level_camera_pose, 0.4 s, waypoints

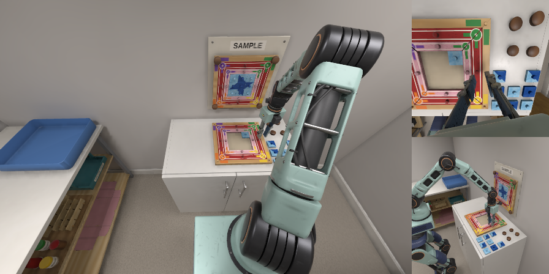R 316 633 541, 0 100 0, 96 0 28, 28. Base. Camera 1509, 0 77 63, 100 0 0
R579658385500600500596500528028 B500500500

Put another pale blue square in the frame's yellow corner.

R609662367500600499596500528028
